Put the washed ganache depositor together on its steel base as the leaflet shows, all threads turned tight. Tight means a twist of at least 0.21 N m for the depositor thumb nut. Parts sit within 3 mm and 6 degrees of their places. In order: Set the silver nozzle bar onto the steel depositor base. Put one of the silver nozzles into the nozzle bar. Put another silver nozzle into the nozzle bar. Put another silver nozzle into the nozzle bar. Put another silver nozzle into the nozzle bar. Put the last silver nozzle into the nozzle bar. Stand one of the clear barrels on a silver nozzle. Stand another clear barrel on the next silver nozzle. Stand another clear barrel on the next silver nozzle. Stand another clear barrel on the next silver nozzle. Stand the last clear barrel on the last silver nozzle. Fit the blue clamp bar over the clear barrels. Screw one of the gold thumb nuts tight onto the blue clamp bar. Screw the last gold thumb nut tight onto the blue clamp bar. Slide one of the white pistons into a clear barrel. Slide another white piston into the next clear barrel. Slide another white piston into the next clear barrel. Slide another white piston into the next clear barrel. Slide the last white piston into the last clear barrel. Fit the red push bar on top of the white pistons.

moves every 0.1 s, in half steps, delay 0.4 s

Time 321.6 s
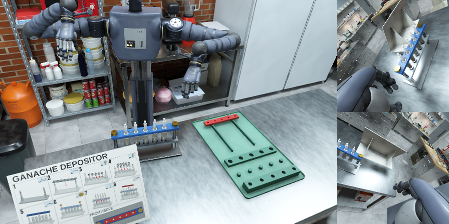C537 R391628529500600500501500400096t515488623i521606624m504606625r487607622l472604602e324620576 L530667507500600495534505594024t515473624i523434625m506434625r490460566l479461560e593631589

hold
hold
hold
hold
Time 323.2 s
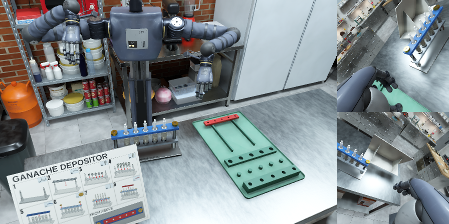C537 R398629524500600500509500400096t515488623i521606624m504606625r487607622l472604602e328620567 L546673514501600496515504599032t515477624i523430625m506429625r490460566l479461560e597629606

L573558522502470500500
L573558522502470500500
L563562519502472500500
L551564515502478500500
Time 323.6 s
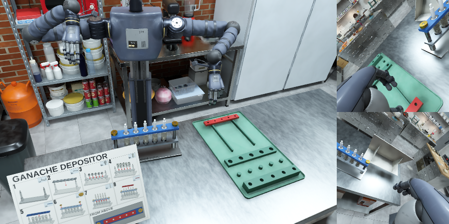C537 R398629524500600500509500400096t515488623i521606624m504606625r487607622l472604602e328620567 L562686519500600498492502600041t515481624i523425625m506425625r490460566l479461560e597623615

L530560507502488500500
L508550502
L500530502
hold
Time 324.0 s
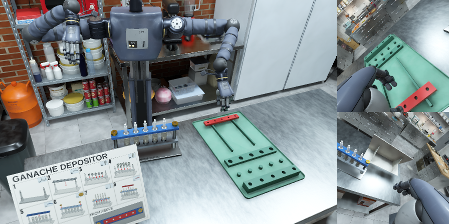C537 R398629524500600500509500400096t515488623i521606624m504606625r487607622l472604602e328620567 L578700524500600499469501595042t515482624i523425625m506425625r490460566l479461560e597622618

L498500500
hold
L500502500
L500518500
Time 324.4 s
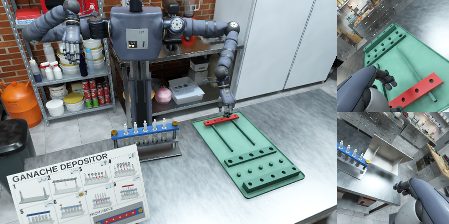C537 R398629524500600500509500400096t515488623i521606624m504606625r487607622l472604602e328620567 L582710525500600500464500593042t515482624i523425625m506425625r490460566l479461560e597625616

L500536498500498500500
L500542498
L500538500t500499500
L500528500t501494500i500502500m500502500l500500499
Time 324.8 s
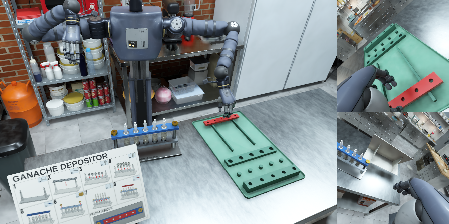C537 R398629524500600500509500400096t515488623i521606624m504606625r487607622l472604602e328620567 L582710525500600500465500593042t515482624i523425625m506425625r490460566l479461560e597625615

L500520500t500498500l501500500
Lt500495500i500502500m500503500l500500499
Lt500502500m500501500l500499500
L500500500
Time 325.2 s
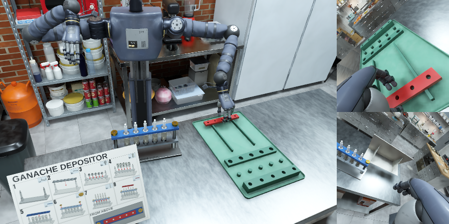C537 R398629524500600500509500400096t515488623i521606624m504606625r487607622l472604602e328620567 L582719525500600500464500593042t515481624i523425625m506425625r490460566l479461560e597629613

Lt500496500i500504500m500505500l500500501
Lt500496500
Lt500496500i500504500m500505500
Lt500501500i500504500m500505500
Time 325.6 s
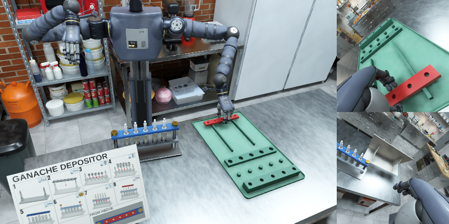C537 R398629524500600500509500400096t515488623i521606624m504606625r487607622l472604602e328620567 L582721524500600500464500593036t515478624i523427625m506427625r490460566l478461559e597631612

Li500504500m501500500
Li500504500
Li500505500
Lt501489498i500504499m500506498r500500499l501500499
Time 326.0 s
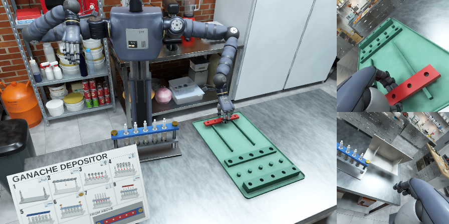C537 R398629524500600500509500400096t515488623i521606624m504606625r487607622l472604602e328620567 L582721524500600500464500593029t515475624i523431625m506432626r490460566l478461560e597631612

Lt502478494i499508497m499511496r500500497l501500497
Lt503470490i498512495m499514494
Lt503473491m499513495r500500497l501500497
Lt502473491i498514496m499514495r500500497l501500497
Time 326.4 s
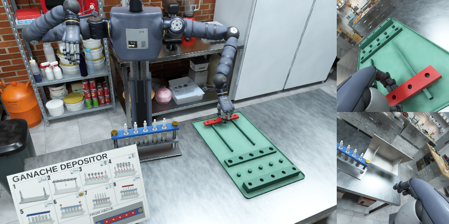C537 R398629524500600500509500400096t515488623i521606624m504606625r487607622l472604602e328620567 L582721524500600500464500593029t515477624i524435626m507432625r490460566l478461560e597631612

Lr500500497
Lr500500497l500500498
Lm500513495r500500497l500500498
L500486500
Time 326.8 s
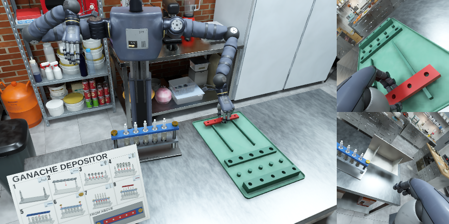C537 R398629524500600500509500400096t515488623i521606624m504606625r487607622l472604602e328620567 L582721524500600500464500593024t515474624i523435625m506435624r490460562l479461556e597631612

L500462500r500499498l500499498
L500438500
L498420500
L498420502r499499499l500499499
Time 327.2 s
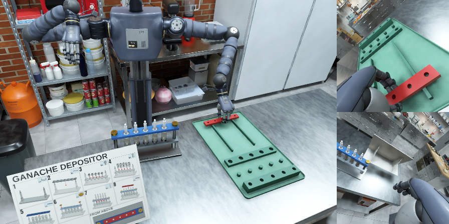C537 R398629524500600500509500400096t515488623i521606624m504606625r487607622l472604602e328620567 L581721524500600500464500593024t515474624i523435625m506435625r490460559l479461553e597631612

L500430500
L500452500
L500480500500500500500r500498499l500499500
L500496500
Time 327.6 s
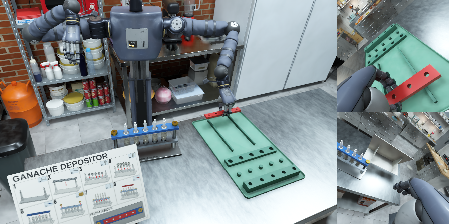C537 R398629524500600500509500400096t515488623i521606624m504606625r487607622l472604602e328620567 L582707524500600500464500593024t515474624i523435625m507435625r491459557l479460552e597625615

hold
hold
L483478489
L463454478500502500500
